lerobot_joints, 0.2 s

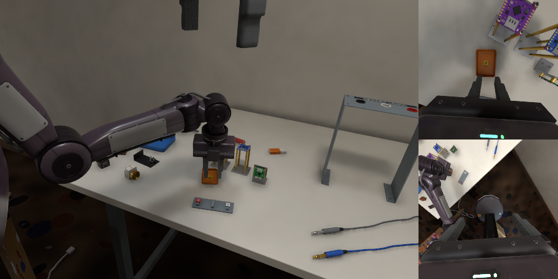R joints 146 15 -102 101 -84 53 173, 375 -12 1281, 0 0 -100, 0 -100 0, 110. L joints 20 3 5 78 -28 -96 78, 559 253 843, 5 6 -100, 83 -56 0, 28. Torso joints 796. Camera 194 -296 1323, 47 74 -49, 86 -52 4
{"right_j1.pos": 145.8, "right_j2.pos": 14.7, "right_j3.pos": -102.2, "right_j4.pos": 100.7, "right_j5.pos": -83.8, "right_j6.pos": 53.2, "right_j7.pos": 173.0, "right_grip.pos": 100, "left_j1.pos": 20.4, "left_j2.pos": 2.6, "left_j3.pos": 4.9, "left_j4.pos": 77.7, "left_j5.pos": -28.4, "left_j6.pos": -95.7, "left_j7.pos": 78.4, "left_grip.pos": 26, "t1.pos": 796.1}

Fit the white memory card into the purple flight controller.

{"right_j1.pos": 145.8, "right_j2.pos": 14.7, "right_j3.pos": -102.3, "right_j4.pos": 100.7, "right_j5.pos": -83.8, "right_j6.pos": 53.2, "right_j7.pos": 172.9, "right_grip.pos": 100, "left_j1.pos": 18.5, "left_j2.pos": 0.9, "left_j3.pos": -1.2, "left_j4.pos": 80.0, "left_j5.pos": -26.9, "left_j6.pos": -96.0, "left_j7.pos": 80.7, "left_grip.pos": 27, "t1.pos": 796.1}
